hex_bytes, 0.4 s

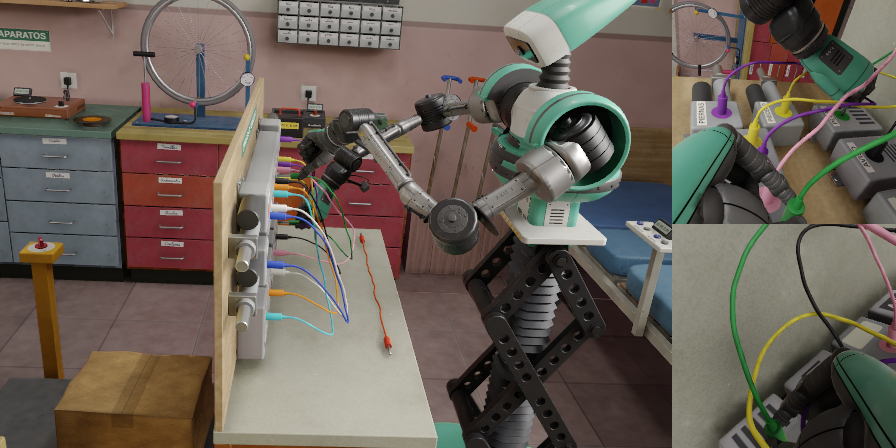R -62 664 1710, -70 63 34, 2 50 -87, 3, tips 16 35 125, 16 60 126, 7 45 63, -10 43 57, -21 42 52. L -53 464 1516, -65 76 -2, 2 -1 -100, 4, tips 16 -33 124, 16 -58 126, 7 -45 64, -10 -42 57, -21 -42 52. Base. Camera 1590, 2 36 93, 100 -6 0

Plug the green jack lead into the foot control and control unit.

7B5802845800800800FFF8008008008008008008008008008008008008008008007A180984C800800800FFF800800800800800800800800800800800800800800800800800800
